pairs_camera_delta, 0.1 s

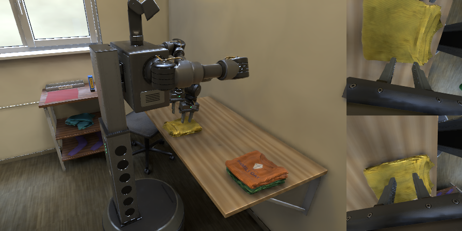R 78 31 1323, -15 85 50, -91 9 -41, 38. L 24 -26 1432, -4 96 29, -92 7 -38, 38. Base. Camera 723, -1 -89 -45

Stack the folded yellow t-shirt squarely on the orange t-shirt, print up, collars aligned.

R: position x=+31 y=-4 z=+12 rotation rx=-0.8 ry=+0.7 rz=-0.8 | L: position x=+32 y=-4 z=+13 rotation rx=-0.5 ry=+0.4 rz=-0.7 | base forward=+0 left=+0 turn_left=+0.0
